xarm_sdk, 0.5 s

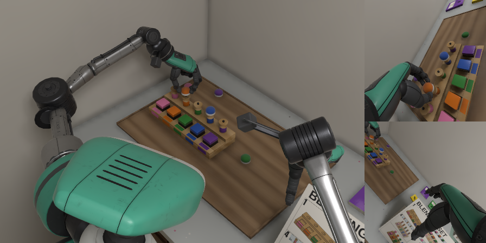R 418 -112 360, 0 -1 -100, 91 42 0, 96, tips 15 -12 123, 21 106 124, 4 106 125, -13 107 122, -28 104 102. L 562 486 115, 1 0 -100, -86 50 -1, 23, tips 16 -27 124, 24 -65 125, 6 -65 125, -10 -43 56, -22 -42 51. Base. Camera -60 -443 1009, 40 61 -68, 83 -56 -2
right.set_servo_cartesian([418.0, -112.1, 360.2, -179.9, 0.4, 114.6])
right.set_gripper_position(850)
right.move_thumb(14.9, -12.0, 123.1)
right.move_index(21.1, 105.6, 124.2)
right.move_middle(3.9, 106.3, 125.3)
right.move_ring(-12.5, 106.7, 121.6)
right.move_little(-28.1, 104.4, 102.2)
left.set_servo_cartesian([561.9, 486.5, 114.5, -179.6, 0.0, -120.2])
left.set_gripper_position(204)
left.move_thumb(15.6, -26.6, 124.0)
left.move_index(23.7, -64.5, 125.5)
left.move_middle(6.2, -64.9, 125.0)
left.move_ring(-10.0, -43.3, 55.6)
left.move_little(-22.1, -42.2, 50.7)
base.move(0.0, 0.0, 0.0)

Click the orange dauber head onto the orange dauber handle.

right.set_servo_cartesian([418.1, -112.1, 360.1, -179.9, 0.4, 114.6])
left.set_servo_cartesian([562.3, 486.7, 100.7, -179.4, 0.3, -119.7])
left.set_gripper_position(74)
left.move_thumb(16.6, -39.3, 121.2)
left.move_index(22.6, -58.0, 123.5)
left.move_middle(6.2, -58.8, 123.0)
left.move_ring(-10.2, -42.9, 56.3)
left.move_little(-21.7, -42.3, 50.6)
